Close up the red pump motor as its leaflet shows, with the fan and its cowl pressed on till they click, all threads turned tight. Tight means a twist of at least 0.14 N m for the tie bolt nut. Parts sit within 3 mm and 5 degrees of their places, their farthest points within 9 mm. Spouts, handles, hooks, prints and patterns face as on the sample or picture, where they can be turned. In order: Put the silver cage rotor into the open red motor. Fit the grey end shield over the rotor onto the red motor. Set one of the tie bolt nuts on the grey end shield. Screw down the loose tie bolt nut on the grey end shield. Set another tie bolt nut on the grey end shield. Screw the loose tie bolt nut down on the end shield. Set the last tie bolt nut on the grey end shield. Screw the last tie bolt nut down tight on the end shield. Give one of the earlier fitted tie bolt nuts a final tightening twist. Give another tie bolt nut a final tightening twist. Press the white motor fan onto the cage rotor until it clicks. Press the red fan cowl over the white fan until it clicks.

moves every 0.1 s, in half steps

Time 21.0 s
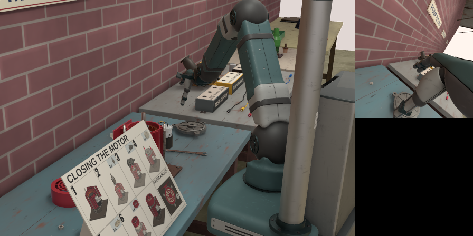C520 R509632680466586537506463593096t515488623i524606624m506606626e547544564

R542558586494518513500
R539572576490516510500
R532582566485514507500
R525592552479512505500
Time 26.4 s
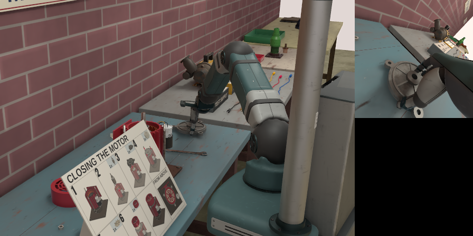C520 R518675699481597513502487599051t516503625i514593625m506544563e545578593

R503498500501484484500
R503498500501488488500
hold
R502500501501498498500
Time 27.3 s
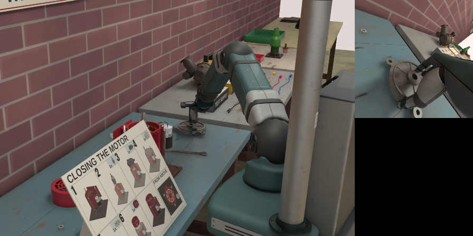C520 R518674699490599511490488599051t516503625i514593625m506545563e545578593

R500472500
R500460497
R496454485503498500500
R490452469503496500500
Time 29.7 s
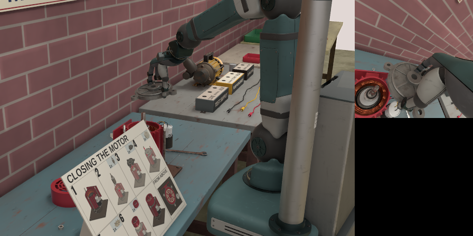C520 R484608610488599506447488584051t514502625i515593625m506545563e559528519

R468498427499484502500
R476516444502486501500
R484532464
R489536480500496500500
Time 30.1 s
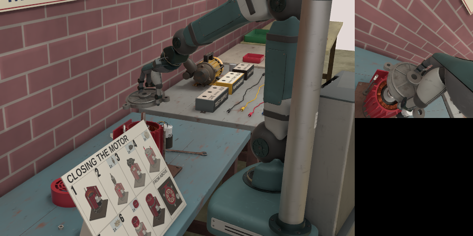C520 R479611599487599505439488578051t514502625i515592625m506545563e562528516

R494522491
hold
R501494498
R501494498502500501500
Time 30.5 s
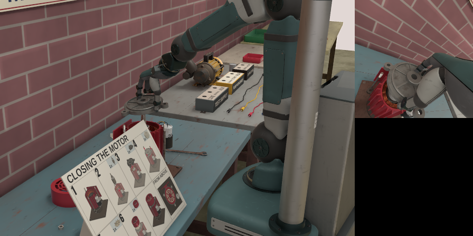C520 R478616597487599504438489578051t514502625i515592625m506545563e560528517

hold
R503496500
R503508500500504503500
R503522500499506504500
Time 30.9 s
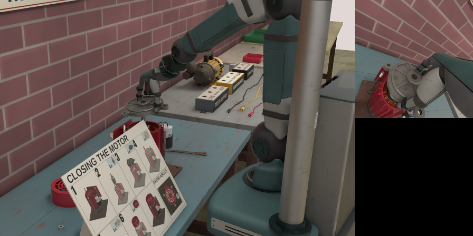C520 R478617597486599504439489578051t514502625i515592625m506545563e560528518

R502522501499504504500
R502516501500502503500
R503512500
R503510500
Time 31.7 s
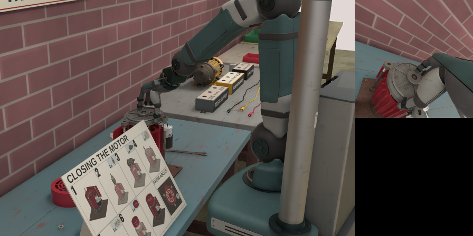C520 R478626597485599503441488580051t514502625i515592625m506545563e557529521

R500508500t501510501i501490501
Rt500499500i500501500
Rt500497500i500503500
Rt500496500i500507500
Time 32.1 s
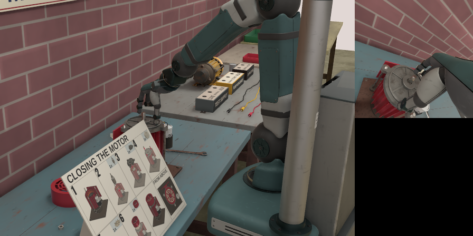C520 R478626597484599503441488580054t514500625i515594626m506545563e556529522

Rt500491500i500508500m500499505
Rm500500506
Rm500500507
Rt501500500m500500506
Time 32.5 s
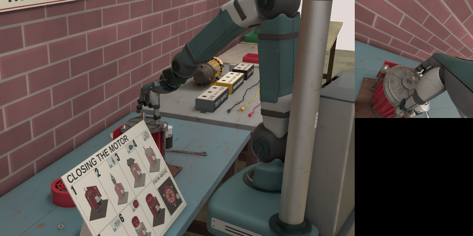C520 R478627597485599503441488580064t514492624i515599626m506544570e556529522

Rt501500500m500499505
hold
hold
R500480500
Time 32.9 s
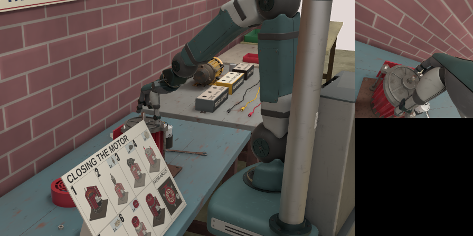C520 R478627597485599503441488580063t515492624i515599626m506543574e556529522

R500462500
R501458498
R500464500
R499478502
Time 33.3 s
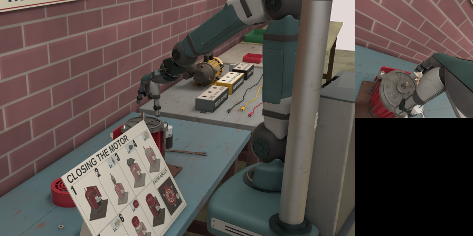C520 R478619597485599503441488580063t515492624i515599626m506543574e560528518

hold
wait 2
Rt500512500i500492500
hold
Rt500510499i500492499
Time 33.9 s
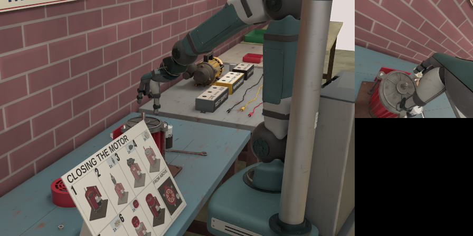C520 R478618597485599503441488580054t515499625i515594627m506543574e560528518

Rt500509499i500493499
Rt500505500i500491500
Rt500506500i500496500
Rt500505500i500496500
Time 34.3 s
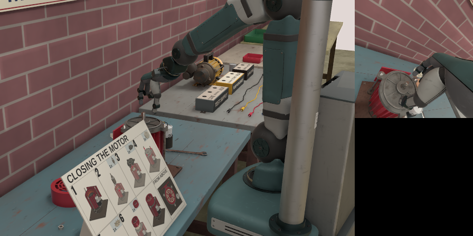C520 R478618597485599503441488580038t515510624i515583626m506543574e560528518

Rt500505500i500496500
Rt501517498i502483498m500500498
Rt500506500i501493500m500501500
R499502502500498497500t500497500i500504500
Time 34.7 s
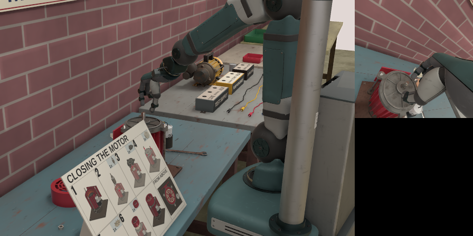C520 R478618597485599503441488580022t516520624i516573625m506543573e560528518

R494504508500496493500m500500502
R489506512498492489500m500500501
R489508512498492489500
R489508512498492489500
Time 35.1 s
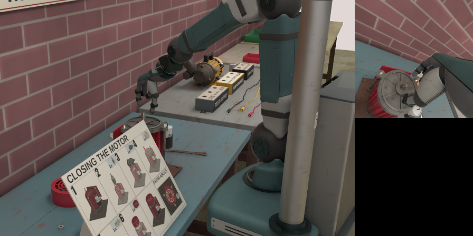C520 R477619599491600502436493577033t515514624i516580625m506544574e557529521

R491508513498492489500
R492510511498492489500
R493514510499492492500
R494518505499494494500
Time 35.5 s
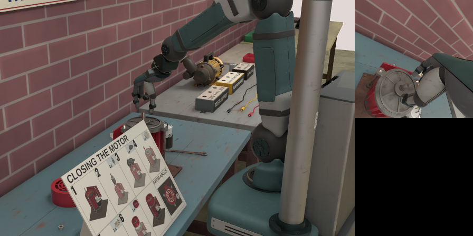C520 R475621601498600500432499573033t515514624i516580625m506544574e552529526

R498520503
R500524500
R500524500
R500524500
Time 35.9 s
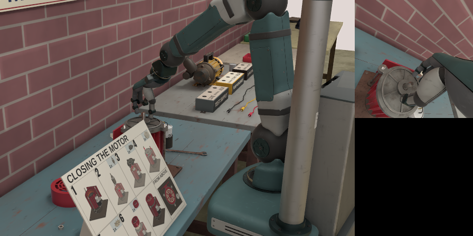C520 R475626602500600500431500572033t515514624i516580625m506544574e550530528

R500524500
R503518500
R500508500
hold
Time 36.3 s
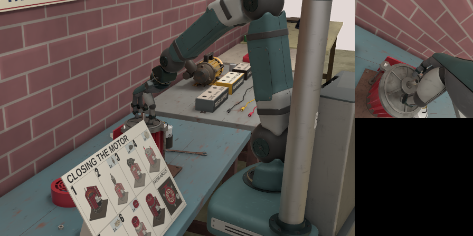C520 R475630602500600500431500572033t515514624i516580625m506544574e549530529

R500500500500500500500
hold
R502502501
R500508500
R500512500
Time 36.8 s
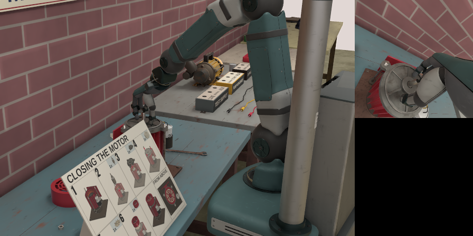C520 R475631602500600500431500572033t515514624i516580625m506544574e549530530

R500514500
R500516500
R500522500
R500526500
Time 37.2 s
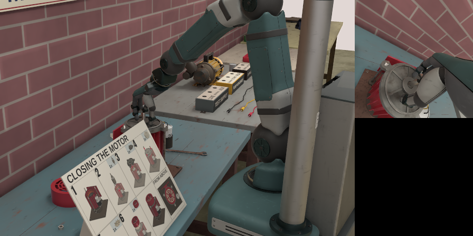C520 R475632602499600501431499572033t515513624i515579625m506544574e548530530

R503530500t500500501
R503532500i499501500
R503534500
Ri499502501
Ri500502501
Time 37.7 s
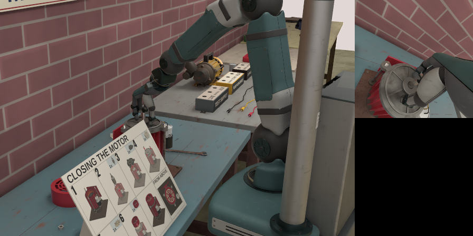C520 R474631602499600500431500572033t514513624i515579625m506544574e548530531

hold
Rt501501501m500499501
Ri500503501
R504520501
R503496500i500504500
R503468500
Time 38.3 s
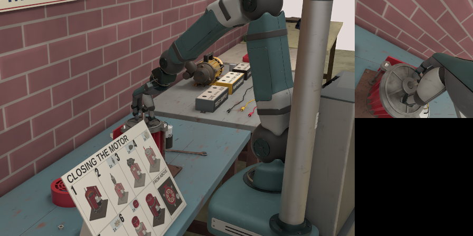C520 R475631601500600500431500572033t515514625i515580626m506543575e548530530

R503440500
R504442501i500499500
R502472501t500500499m500501499
Ri500498500
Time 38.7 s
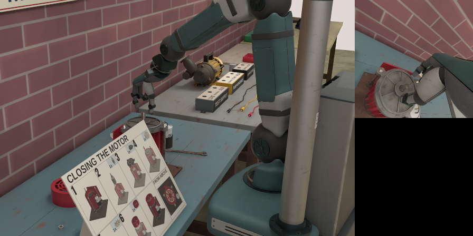C520 R475621601500600500431500572033t515514625i515582626m506543575e552529526

R499500502
hold
Rt500499500i500501500
Rt500493501i500507501
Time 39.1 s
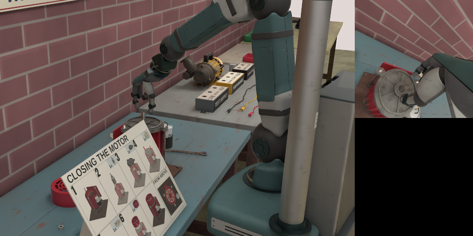C520 R475621602500600500431500572034t515513624i515581626m506544574e552529526

Rt500484501i500516500
Rt500478499i501520498
Rt500481498i501517497
hold
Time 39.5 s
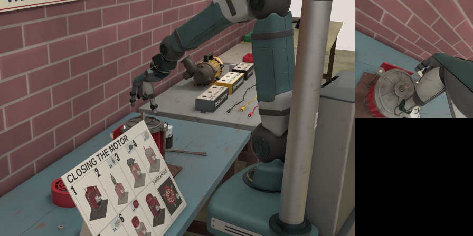C520 R475621602500600500431500572068t515490624i515603624m506544574e552529526

hold
hold
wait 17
R487478508505498506500t500505501i500497501
R469458520512498511500t500516501i499482498
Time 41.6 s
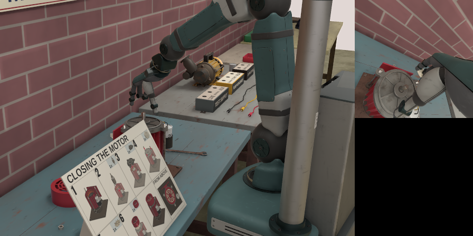C520 R474620602499600502431498572070t515489623i515605624m506544574e552529526

R444460534514496515500t500516500i500482497
R425478548517496517500t500513495i500485490
R412496556517496517500t500510489i501488485
R410508554517496517500t501511484i501489488
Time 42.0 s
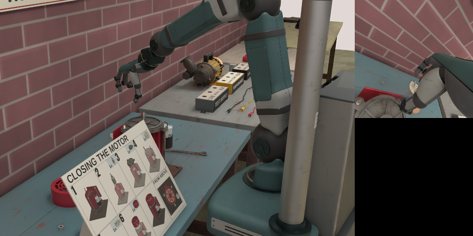C520 R461614611489599511430484569042t515506622i515584617m506544574e546531532

R414528552516496516500t501510487i501490493
R422552548512496514500t501512492i501491498
R435576540504498505500t501510497i502488500
R449590530493498493500t501511499i501488500
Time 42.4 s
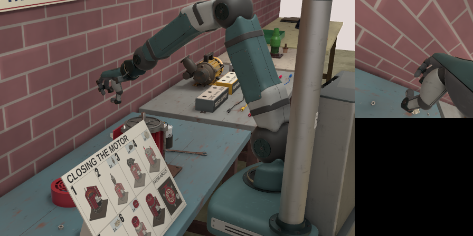C520 R442624623479596519430472566019t517522606i517568608m506544574e532538544

R465598522483498483500i501495500
R476600517477500477500t500505500i500496500
R485598511477500474500t500506500
R490598508477500474500t500498500i501496499
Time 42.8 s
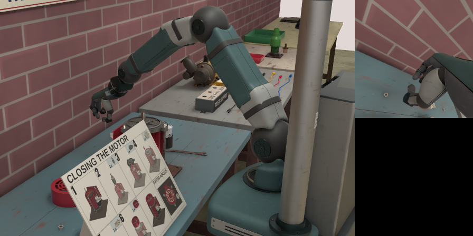C520 R437642626493600506427490568008t517530606i518561608m506544574e519550555

R494598505475500473500t501505497i502490495m500500498
R497598505477500474500t500502500i500499500m500500501
R498586503481500479500i499503501m500500501
R499566502484500484500t500501501
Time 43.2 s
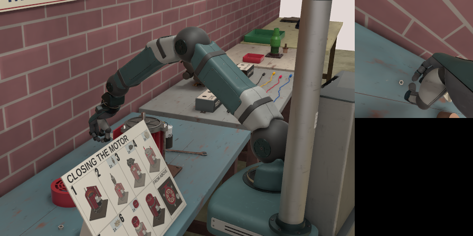C520 R436665626514598487428519567002t518534606i519557607m506544574e509565564

R499536502491500491500
hold
R500500500500500500500
hold
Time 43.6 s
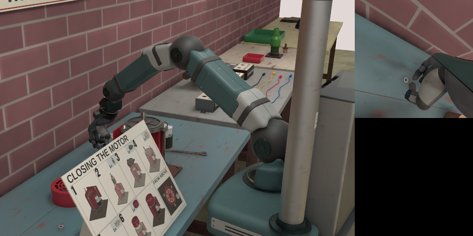C520 R436670626518597483429524566002t518535606i518560607m506544574e507569566

R500504500
R500518500
R500534497
R498536499
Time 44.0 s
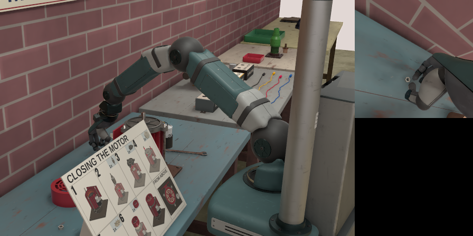C520 R436674626518597483429525566002t518535606i518560607m506544574e506571567

R500526500
R500518500
R500518500
R497516500
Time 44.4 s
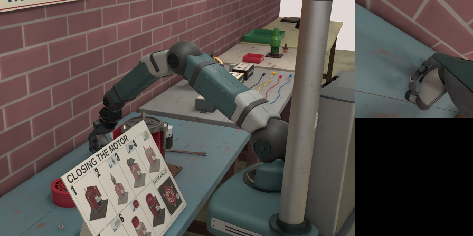C520 R436679626518597483429525566002t518535606i518560607m506544574e505574568

R493514500500498500500
R480508501
R467506501500496500500i500501501
R462504502500496500500i500502502
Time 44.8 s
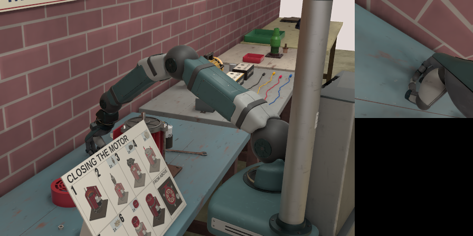C520 R432680626518597484428524565002t518535606i518559607m506544574e503578568

R459502503500496500500
R459498503500496500500
R461500504500496500500
R461500504500496500500i500499500
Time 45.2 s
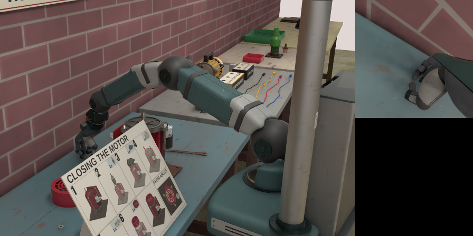C520 R424681627519597484426525562003t518534606i519560608m506544574e499585569

R462498502
R468492500500498500500
R477486501
R489486502502498501500
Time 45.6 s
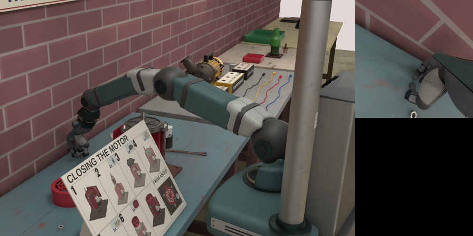C520 R417679628519597484425525561002t518534606i519559608m506544574e496593569

hold
R500500500500500500500
hold
hold
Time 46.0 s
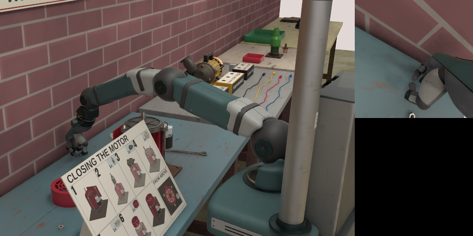C520 R416678628519597485424525561002t518534606i519559608m506544574e496593569

R501476498502498501500t500494500i499506499
R501456498503496502500i499507500
R500454500509486504500
R498470499517478504500
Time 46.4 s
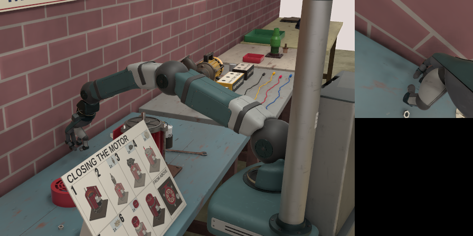C520 R417673628519597487423523559010t518530606i518565608m506544574e498587567

R496482502521474505500t500499500
R494488505523472506500
R491492506524472504500
R491494506524474504500
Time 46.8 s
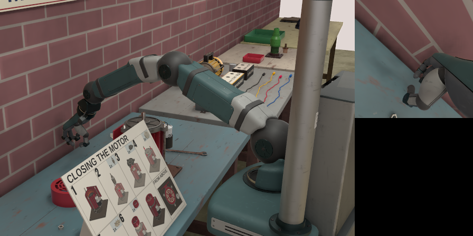C520 R415669630515598509410510543012t518528606i518566608m506544574e499580565

R494500505524476504500
R495506504524476504500
R496510502520480502500
R498514499514486500500
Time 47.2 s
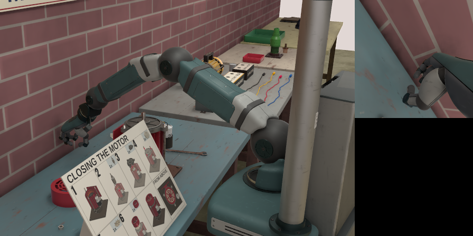C520 R414669631509596527404501528012t518528606i518566608m506544574e500577564

R501510498509492501500
hold
R500500500500500500500
hold
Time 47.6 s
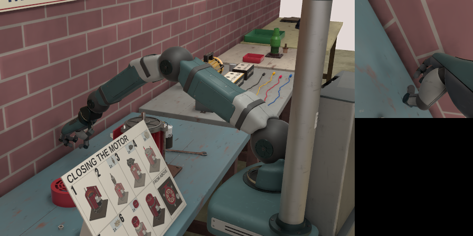C520 R414670631508595531403500525012t518528606i518566608m506544574e500577564

hold
R515498496493506500500t500505500i501495500
R529498493487514498500
R536496494482520497500i500495500
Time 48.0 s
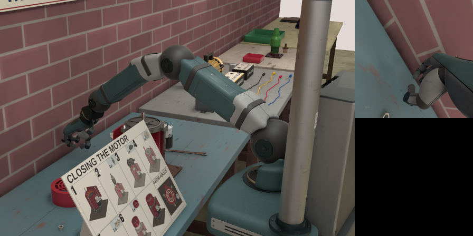C520 R416671630509596528404501528008t518530606i518564608m506544574e501575564

R538496495480524498500i500497500
R537496496478526497500
R537496496476526496500t500498500i500499499
R535498495476528496500t500501499i501495498m500500499
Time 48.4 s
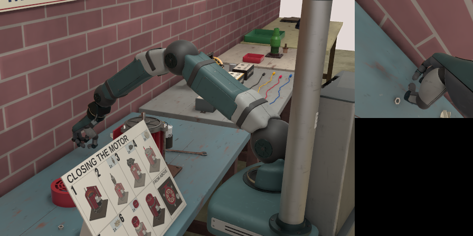C520 R425670628515599508412510546004t518533606i518560608m506544574e503572565

R535500495478528497500t500501500i500499500m500499500
R535502495481528496500t500503499i500497499m500500499
R535504495482526495500t500500501i499502501m500500501
R532508496485522494500
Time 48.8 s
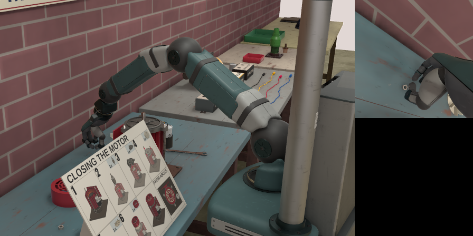C520 R432670626518598490423520561001t518535606i518558607m506544574e506571566

R525514496488516496500
R514512498494508498500i500501500
hold
R502500501500500500500
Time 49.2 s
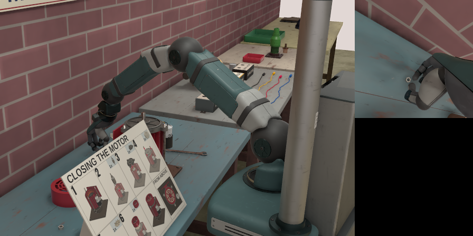C520 R436672626518597483428525565003t518534607i518560608m506544575e506571566

hold
R500502500
R499514502
R499528502
R499528502
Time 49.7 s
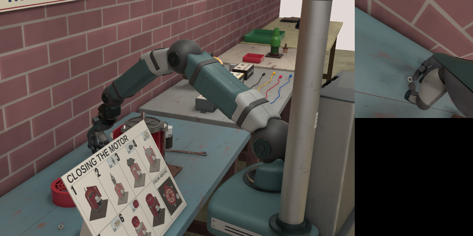C520 R435676626518597483428525565003t518534607i518560608m506544575e506572567

R500520500
R500516500
R500516500
R500514500
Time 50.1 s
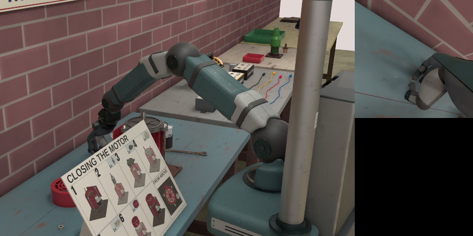C520 R435680626518597484428525565002t518534607i518559607m506544575e505575568

R502514501
hold
hold
R501508498i499503503
hold
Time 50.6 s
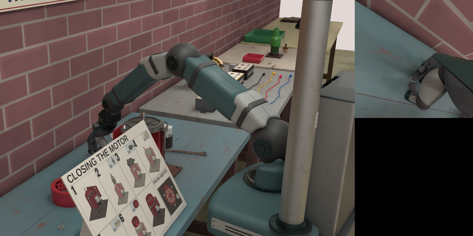C520 R435680626518597484428524565002t518534607i519557606m506544575e504575568

R500508497i499504504
R488508499i499505504
R474508502498498499500
R466508503498496499500i499506504
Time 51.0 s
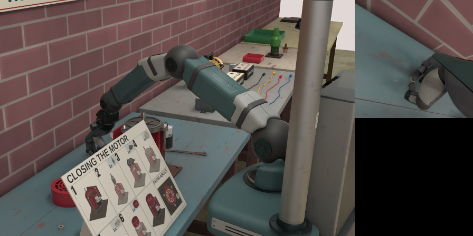C520 R433680626518597484428524565002t518534607i519557606m506544575e503577568

R462508502498494499500i498506505
R463508501
R462510502498496499500i498507504
R462508502500496500500
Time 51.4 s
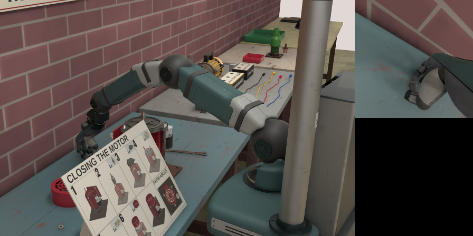C520 R424681627519597484426525563004t518534607i518562610m506544575e499585569

R462502502500496500500i500501500
R473490500
R483482500500498500500i500499499
R493484500i501498498
